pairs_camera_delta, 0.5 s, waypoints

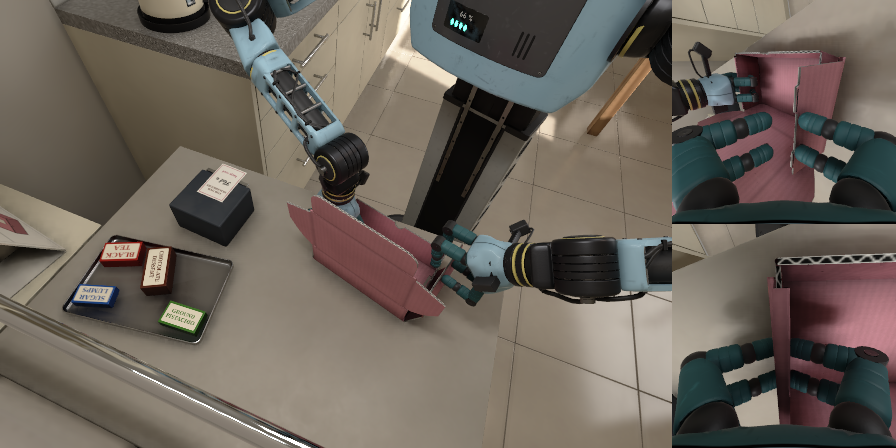R -3 22 783, -5 58 82, 78 53 -32, 3, tips 19 -10 105, 19 9 104, -19 10 105, -19 -10 105. L 171 66 627, -57 7 82, 55 77 32, 22, tips 19 20 108, 19 -18 108, -19 -18 108, -19 19 107. Base. Camera 666, 5 -58 -81

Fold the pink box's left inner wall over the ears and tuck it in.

R: position x=+0 y=+2 z=+4 rotation rx=+0.1 ry=-0.2 rz=+0.1 grip=-3 thumb thumb_x=+0 thumb_y=+7 thumb_z=-9 index index_x=+0 index_y=-8 index_z=-2 middle middle_x=+0 middle_y=-7 middle_z=-3 ring ring_x=+0 ring_y=+12 ring_z=-13 | L: position x=-22 y=-11 z=+12 rotation rx=-1.4 ry=+1.3 rz=-1.0 grip=+18 thumb thumb_x=+0 thumb_y=+8 thumb_z=+4 index index_x=+0 index_y=-10 index_z=+4 middle middle_x=+0 middle_y=-10 middle_z=+4 ring ring_x=+0 ring_y=+15 ring_z=+7 | base forward=+0 left=+0 turn_left=+0.0
